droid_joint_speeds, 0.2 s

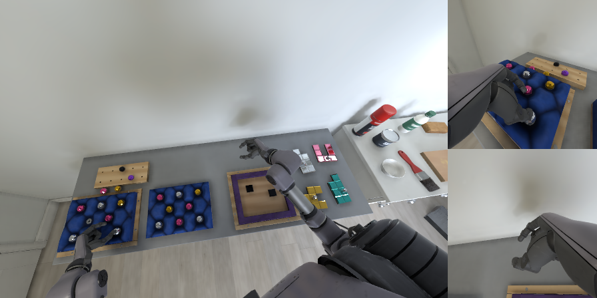R joints -19 18 129 16 -55 69, 438 -271 152, 39 63 -67, 79 -60 -11, 22, tips 15 21 125, 23 72 126, 5 43 74, -11 40 66, -27 38 59. L joints -17 34 107 29 -35 54, 462 392 69, 33 -49 -80, -86 -51 -4, 23, tips 15 -20 124, 23 -72 126, 5 -43 74, -11 -40 66, -27 -38 59. Torso joints 529. Base. Camera 214 -33 802, 39 -23 -89, -52 -85 0

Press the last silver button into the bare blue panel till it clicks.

[-0.02, 0.02, 0.01, 0.00, 0.01, 0.02, 0.77, 0.000, 0.000, 0.000, 0.000, 0.000, 0.000, 0.000, 0.000, 0.000, 0.000, 0.000, 0.000, 0.000, 0.000, 0.000, 0.02, -0.07, -0.09, 0.03, 0.05, -0.11, 0.76, 0.000, 0.000, 0.000, 0.000, 0.000, 0.000, 0.000, 0.000, 0.000, 0.000, 0.000, 0.000, 0.000, 0.000, 0.000, 0.000, 0.000, 0.000, 0.00]
